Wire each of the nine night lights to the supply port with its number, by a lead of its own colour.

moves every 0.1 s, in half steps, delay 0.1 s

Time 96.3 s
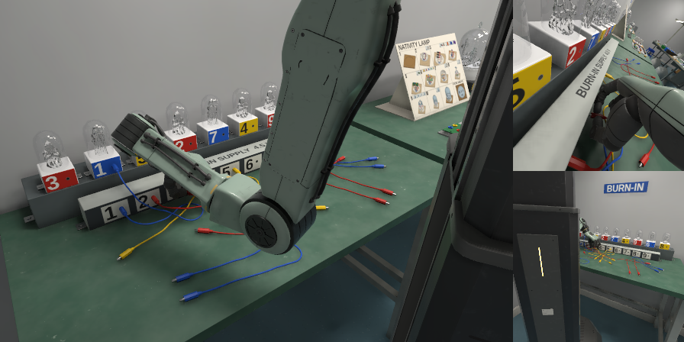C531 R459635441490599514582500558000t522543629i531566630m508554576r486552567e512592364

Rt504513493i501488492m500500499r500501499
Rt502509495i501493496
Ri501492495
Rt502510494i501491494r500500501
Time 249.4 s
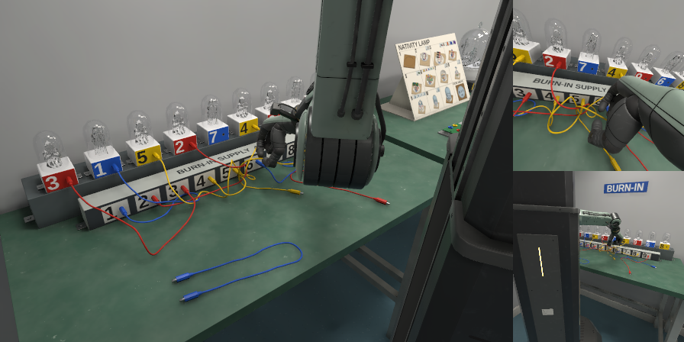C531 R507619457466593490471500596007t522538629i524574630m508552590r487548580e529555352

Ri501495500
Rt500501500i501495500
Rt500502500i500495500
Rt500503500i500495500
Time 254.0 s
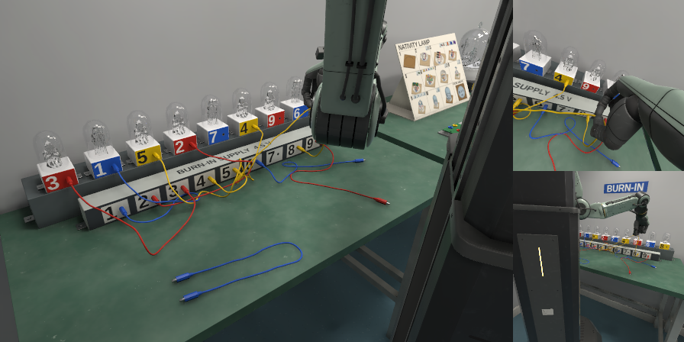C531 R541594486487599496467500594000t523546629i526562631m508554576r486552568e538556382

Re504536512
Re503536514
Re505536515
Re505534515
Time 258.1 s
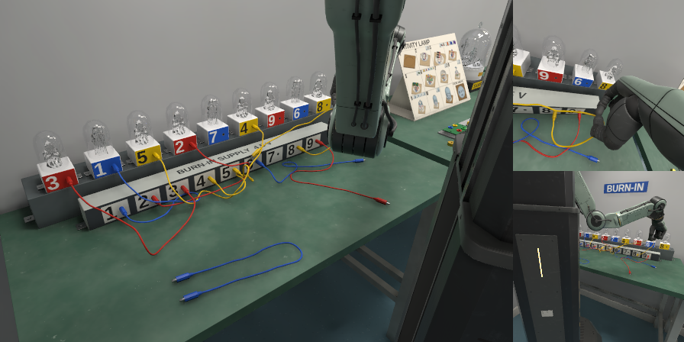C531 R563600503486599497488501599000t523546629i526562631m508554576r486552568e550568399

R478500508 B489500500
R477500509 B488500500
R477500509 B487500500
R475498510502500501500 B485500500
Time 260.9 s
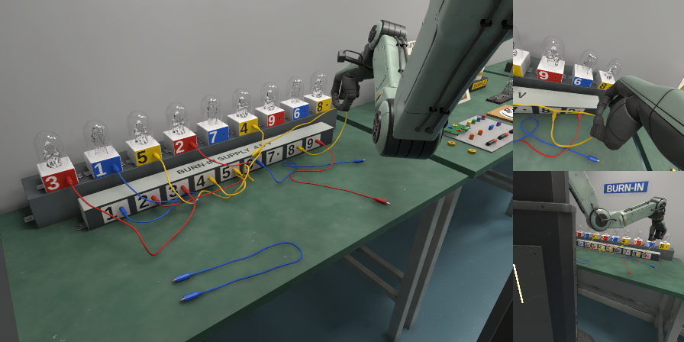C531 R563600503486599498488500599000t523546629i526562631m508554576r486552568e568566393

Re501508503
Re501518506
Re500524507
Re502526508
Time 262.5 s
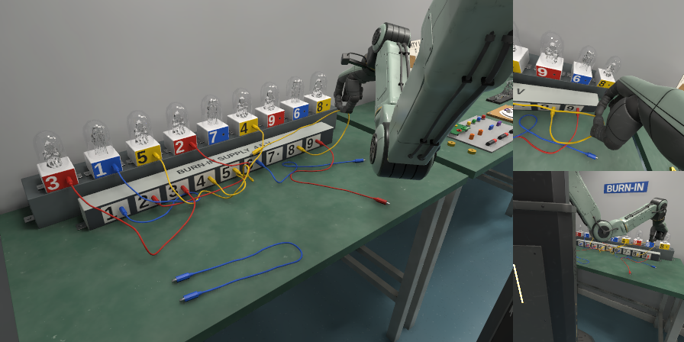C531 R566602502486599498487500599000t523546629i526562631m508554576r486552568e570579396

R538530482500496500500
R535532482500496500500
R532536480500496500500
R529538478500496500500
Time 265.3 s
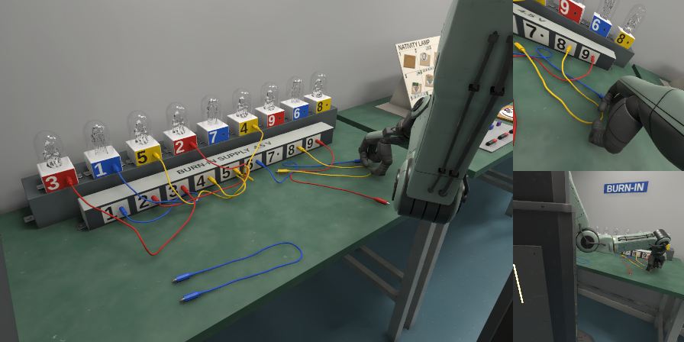C531 R585639481486599496471500596012t522535629i523578630m508553585r487548578e575588376

R472454496
R478452498
R483460496
R489478498
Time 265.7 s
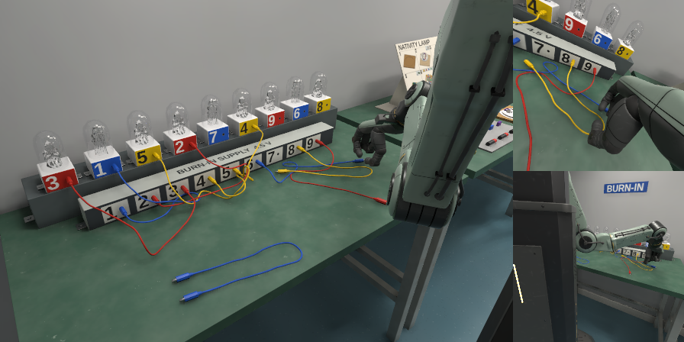C531 R580630481487599496471500596012t522534629i523578630m508553590r487548580e573589376

hold
R500500500
hold
R497500501
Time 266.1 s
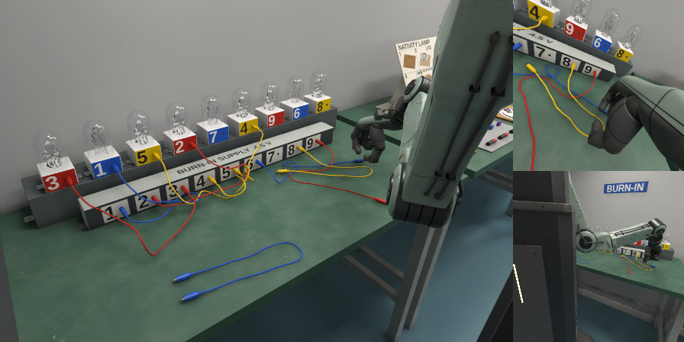C531 R579628480487599496471500596012t522534629i523578630m508553590r487548580e573589376

R482496498499502502500
R463492498498508506500
R436492496498514511500
R415494495497518512500
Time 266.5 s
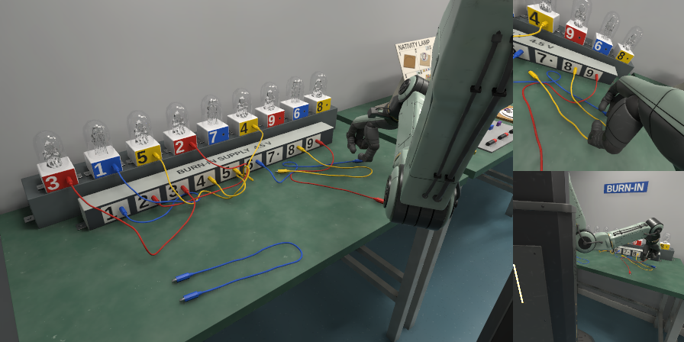C531 R573627480483598496475500597012t522534629i523578630m508553590r487548580e571590375

R399498494497520515500
R392504494498522518500
R397512493499520516500
R412516493500518514500
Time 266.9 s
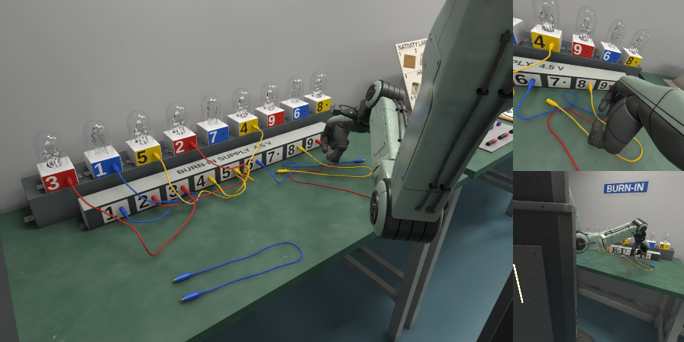C531 R548628479470595498492500600012t522534629i523578630m508553590r487548580e563593367

R432514494500514512500
R456510498500508507500
R479506499
R494502498501500503500
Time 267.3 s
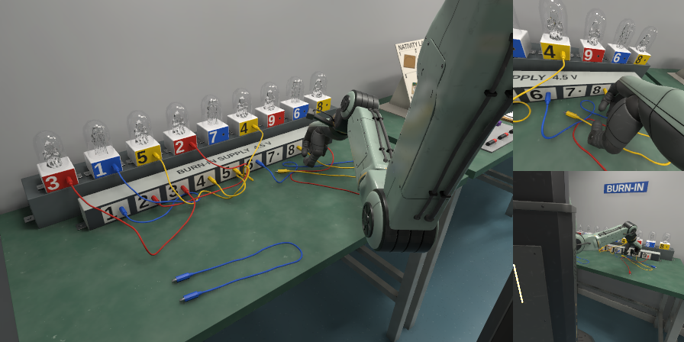C531 R537630478465594500500500600012t522534629i523578630m508553590r487548580e561594364

hold
hold
R484508499
R464516501
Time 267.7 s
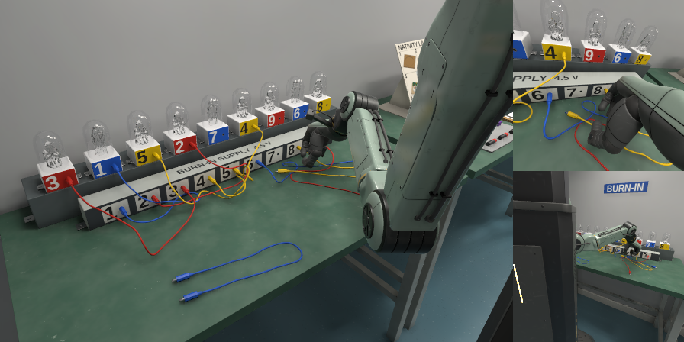C531 R536630478464593500499500600012t522534629i523578630m508553590r487548580e561594363

R450522501
R443526499
R453530498
R467532500
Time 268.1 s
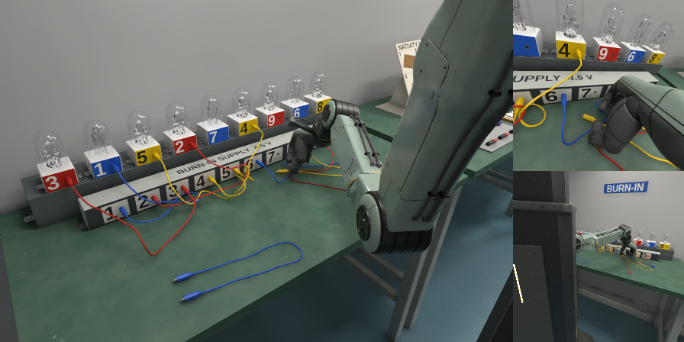C531 R525636478464593499499500600012t522534629i523578630m508553590r487548580e558594363

R484528499
R496522500
R500512500
R502504501
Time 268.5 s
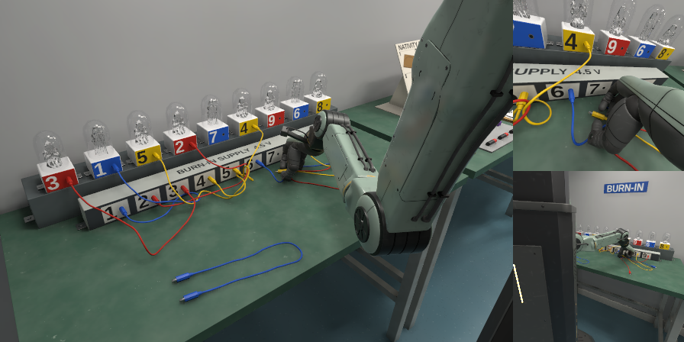C531 R522641478464593500499500600012t522534628i523578630m508553590r487548580e557594363

Rt500501500i500498500
R500502500t500505500i501495500
hold
Ri500495500
Ri500495500
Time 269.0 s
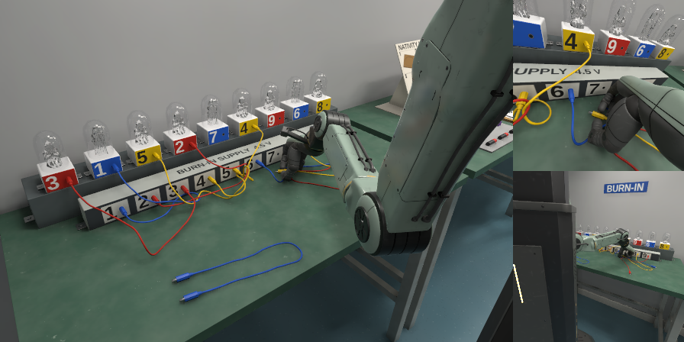C531 R522641478464593500499500600008t523537628i524574630m508553590r487548580e557594363

Ri500495500
Rt499502500i500495500
Rt499503500i500495500
Rt499504500i500495500
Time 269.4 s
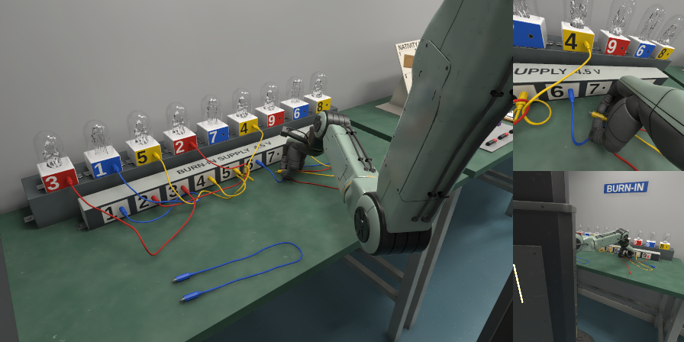C531 R522641478464593500499500600003t523539628i524569631m508553590r487548580e557594363

Rt500503499i501496498m500500499r500500499
Rt501512495i502489493m500500496r500500497
Rt502519490i504482488r500500496
Rt502520489i504481488m500500496r500500496
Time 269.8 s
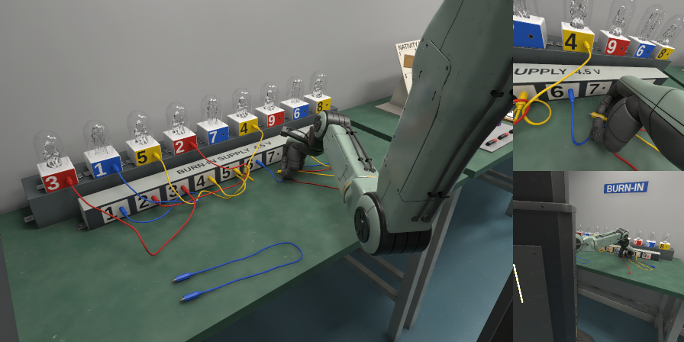C531 R522641478464593500499500600000t523541628i525566630m508553588r487548579e557594363

Rm500500496r500500497
Rm500500496r500500497
Rt503520490m500500496r500500497
Rm500500496r500501497
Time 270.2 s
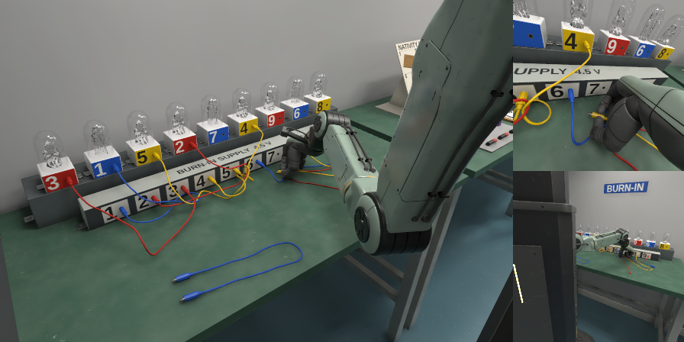C531 R522641478464593500499500600000t522542628i525565630m508553582r487548574e557594363

Rm500500496r500501497
hold
Ri504481488m500501497r500501497
R500494500
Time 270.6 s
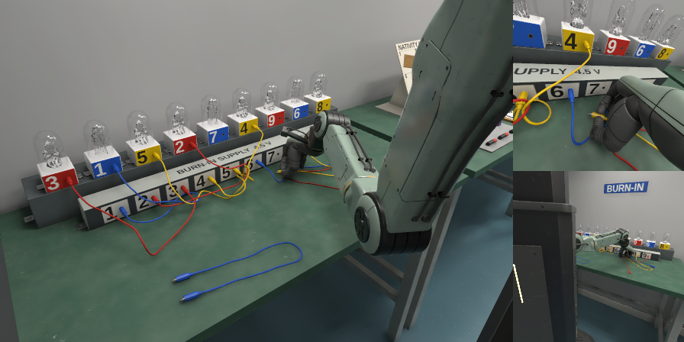C531 R522641478464593500499500600000t522542628i525566630m508553578r487549570e557594363

R500482500
R500472500t502518491i503483490r500502499
R500466500t502514494i503487493m500501498r500501498
R500466500t501510496i501490495r500501498
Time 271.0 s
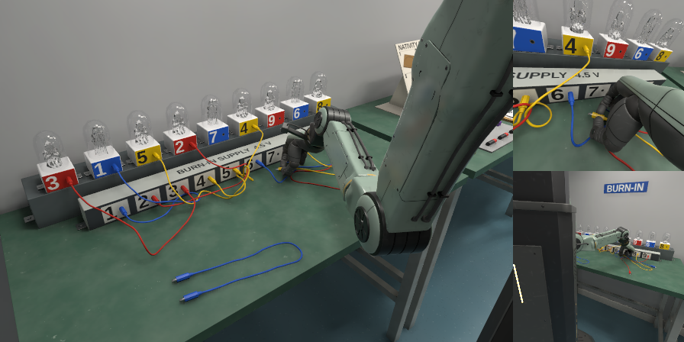C531 R522638478464593500499500600000t522542628i525565631m508554576r486551568e557594363

R500472500m500500499
R500482500m500500501r500501500
Rr500500501
hold
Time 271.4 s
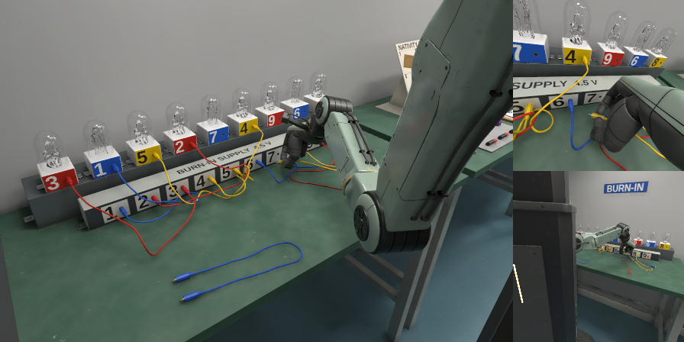C531 R522632478464593500499500600000t521542629i525566631m508554575r486552566e557594363

hold
R499498502
Re500506504
R500498500e500516504
Re500524504
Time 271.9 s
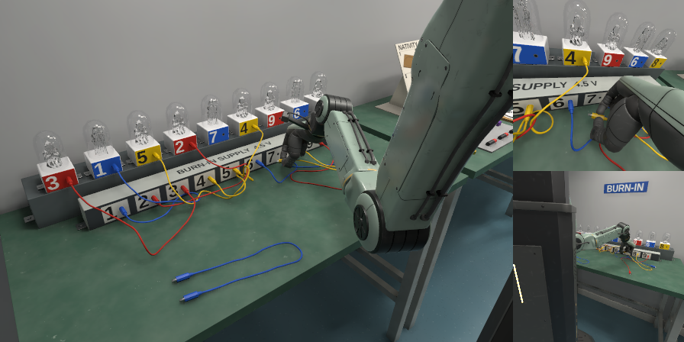C531 R522632478464593500499500600000t521542629i525566631m508555575r486552567e557595364

R500500500e500526504
Re500522504
R500500500
hold
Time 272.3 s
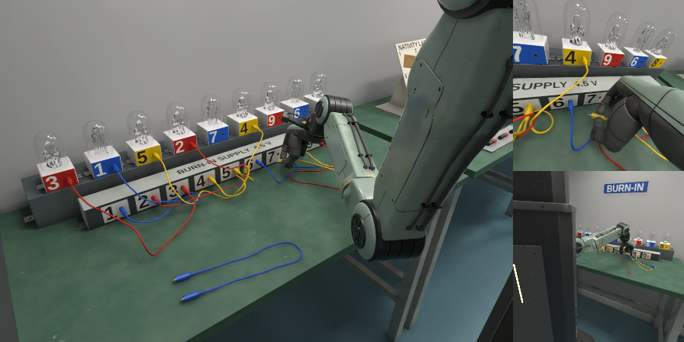C531 R522632478464593500499500600000t521542629i525566631m508555575r486552567e557599365

hold
hold
R514492511500506500500
R529480526498514499500
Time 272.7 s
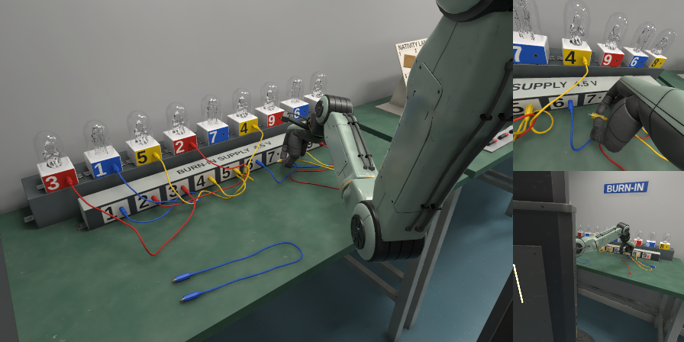C531 R522632478464593500500500600000t521542629i525566631m508555575r486552567e557599365

R545468541499522497500
R557462551499530497500
R566460557499534497500t502511495i502489494
R568458561499534497500
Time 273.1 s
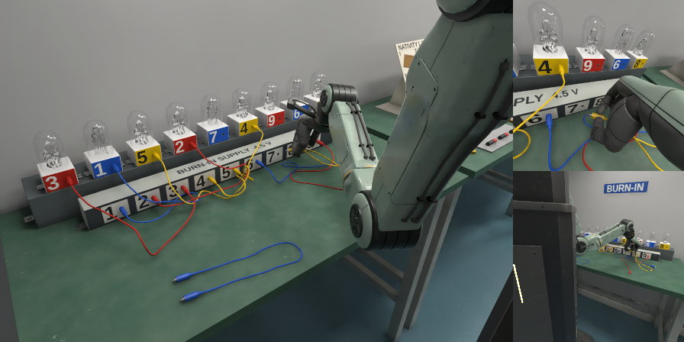C531 R532626487465594505516501599000t521542629i525566631m508555575r486552567e558598371

R568462561499534497500t503513493i503487492
R570464562500534496500t503515492i503486491
R569468563500534496500t503517491i504484490
R570472564499536497500t503519490i504482489
